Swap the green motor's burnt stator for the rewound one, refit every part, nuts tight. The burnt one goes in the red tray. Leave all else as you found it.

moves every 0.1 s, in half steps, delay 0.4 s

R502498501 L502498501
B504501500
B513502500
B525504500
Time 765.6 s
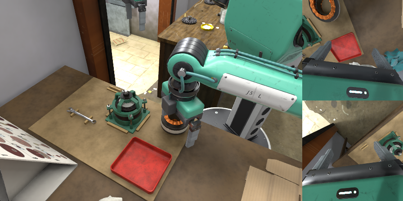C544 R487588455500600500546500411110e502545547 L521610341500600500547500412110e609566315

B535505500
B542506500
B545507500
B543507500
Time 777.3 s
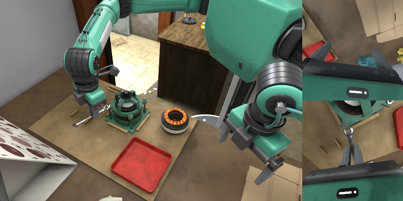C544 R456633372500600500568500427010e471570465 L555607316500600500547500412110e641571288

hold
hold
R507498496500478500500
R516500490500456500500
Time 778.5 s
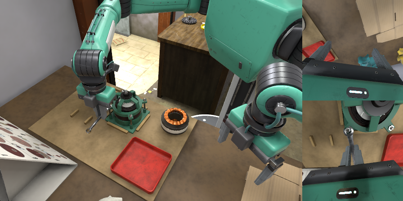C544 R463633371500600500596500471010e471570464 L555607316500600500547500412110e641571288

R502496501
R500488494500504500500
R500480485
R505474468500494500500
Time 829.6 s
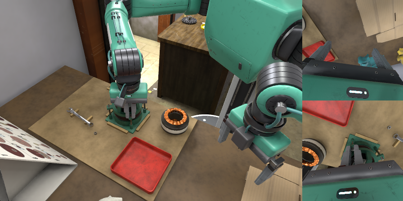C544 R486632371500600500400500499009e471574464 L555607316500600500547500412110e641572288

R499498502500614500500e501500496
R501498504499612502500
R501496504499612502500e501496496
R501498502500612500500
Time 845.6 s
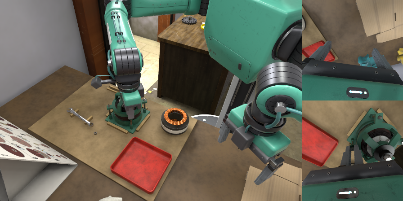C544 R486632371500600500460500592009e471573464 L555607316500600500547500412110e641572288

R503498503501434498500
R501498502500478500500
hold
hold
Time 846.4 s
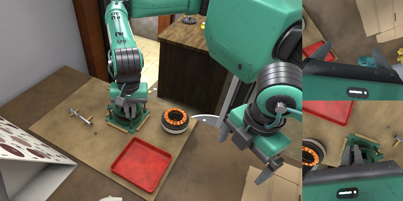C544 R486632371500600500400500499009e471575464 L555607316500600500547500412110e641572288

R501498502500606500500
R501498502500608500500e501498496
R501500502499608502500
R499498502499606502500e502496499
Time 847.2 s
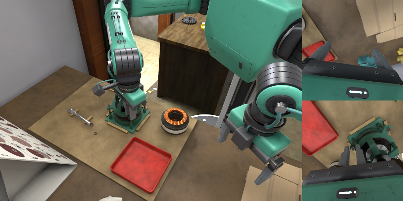C544 R486632371500600500455500589017e471573464 L555607316500600500547500412110e641572288

R501498504500608500500
R501498502500606500500e501498496
R501498502499608502500
R501498502499608502500e502498494
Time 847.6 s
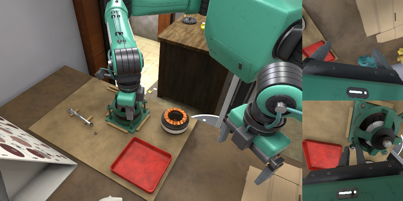C544 R486632371500600500525500597017e471572464 L555607316500600500547500412110e641572288

R501500502500608500500
R501498502500608500500e501498496
R501498502500606500500
R501498502500606500500e502494499
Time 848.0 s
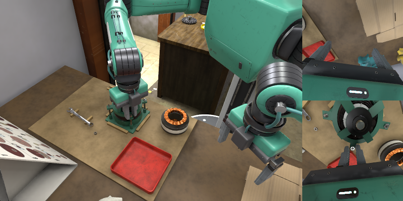C544 R486632371500600500593500538017e471572464 L555607316500600500547500412110e641571288

R501500504500608500500 Le498506499
R499496502499602502491
R501494502498564501500
R503500503498516499500
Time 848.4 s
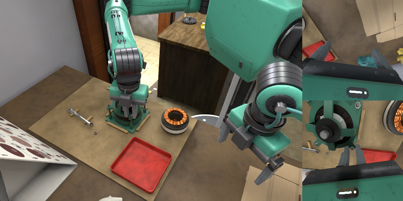C544 R486632371500600500591500458017e472571464 L555607316500600500547500412110e641572288

R504500501501456498500
R504500501501408498500
R503500503500386500497e501506498
R503500503500382500500
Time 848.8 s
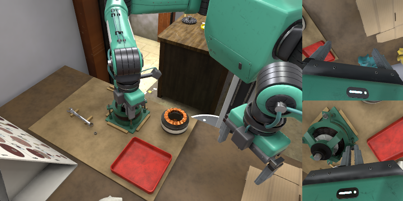C544 R486632371500600500552500415009e472570464 L555607316500600500547500412110e641571288

R503500503500380500500
R503500503501382498500e501506498
R503500503501382498500
R501500502500382500500e501502496
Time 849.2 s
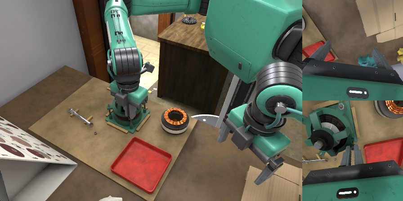C544 R486631371500600500589500455009e471571464 L555607316500600500547500412110e641571288

R501500502500382500500
R501500502500384500500
R501500502501384498500e501506496
R499500502501384498500
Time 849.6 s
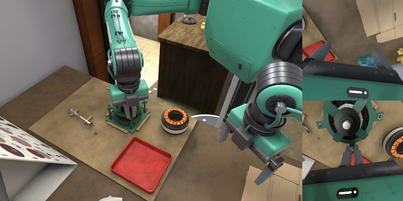C544 R486631371500600500586500551009e471572464 L555607316500600500547500412110e641571288

R500500500500386500500
R500500500498386499500e501506498
R500500500498384499500
R500500500498382499500e501502498
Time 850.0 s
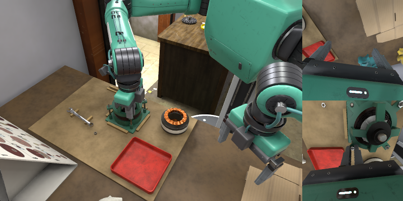C544 R486631372500600500514500599009e471573464 L555607316500600500547500412110e641571288

R500500500498384499500
R500498500498394499500
R500496500500434500500
R502494501500476500500
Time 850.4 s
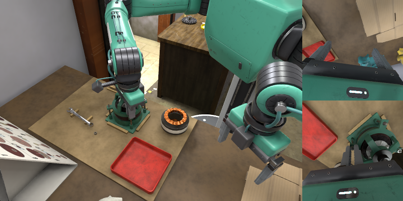C544 R486631372500600500432500573009e471573464 L555607316500600500547500412110e641571288

hold
hold
hold
R501482498498516499500e501488496
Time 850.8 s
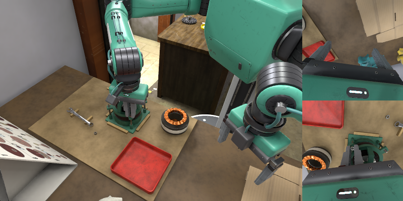C544 R486631372500600501402500519009e471574464 L555607316500600500547500412110e641571288

R497470497498536499500e501480496 Le498502499
R485476487498564501500e505484489
R471494479500590500500
R466508475500602500500
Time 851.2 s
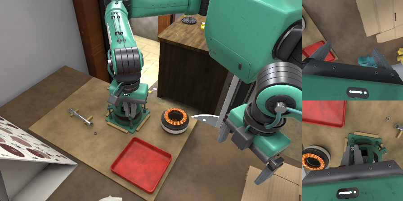C544 R486630372500600501403500523009e471573464 L555607316500600500547500412110e641571288

R467526477499606502500
R467534477499606502500e510516474
R469534478499606502500e511516472
R471536479499606502500e511522476
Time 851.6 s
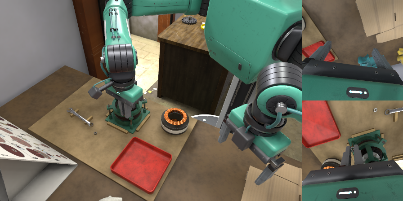C544 R481628367501600500434500575009e473572460 L555607316500600500547500412110e641572288

R473538479499606502500e513522477
R472538481500606500500e514522475
R474538482499606502500e515520471
R477538485499596502500
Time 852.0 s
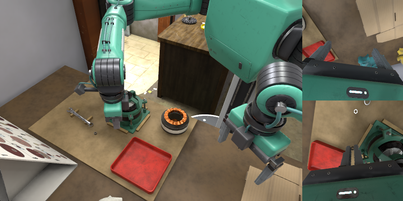C544 R475635362500600500500500600009e474575456 L555607316500600500547500412110e641571288

R483532487498582501500
R489526495498552499500
R498518499500520500500
R501510502
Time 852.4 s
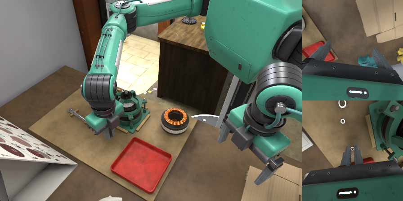C544 R468645357500600500572500570009e477579451 L555607316500600500547500412110e641572288

R501502502500500500509
hold
hold
hold
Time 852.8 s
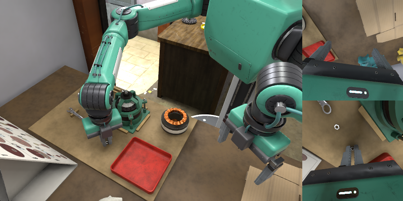C544 R467650356500600500590500543009e479584448 L555607316500600500547500412110e641572288

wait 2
R506482502499510502500
R513462500499526502500
R525444501500552500500e499468502
R539434510500576500500e495462509
R550432521500590500500e490462520 Le498496499
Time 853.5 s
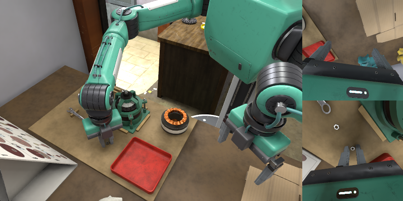C544 R466650356500600500591500542018e479583448 L555607316500600500547500412110e641572288

R555434533500598500500e486464531
R557440547500602500500e483470535
R557444553500602500500e484468539
R557452559500600500500e485468543
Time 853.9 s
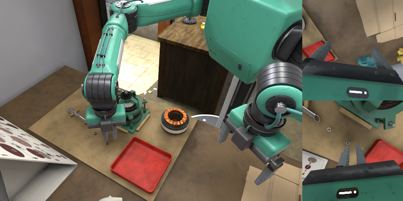C544 R473637356500600500600500498018e477575451 L555607316500600500547500412110e641571288

R557460567501600498500e485470550
R553466573501600498500
R550480578501600498500
R539498577500596500500
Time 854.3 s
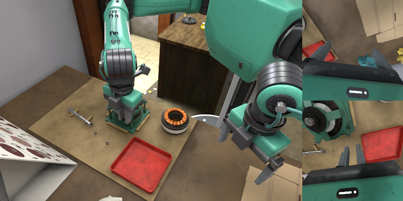C544 R484626365499600500577500436018e474569458 L555607316500600500547500412110e641571288

R526516573500588500500
R510530555501572498500e489506543
R498534535501556498500e494506527
R495522517500532500500e496508513
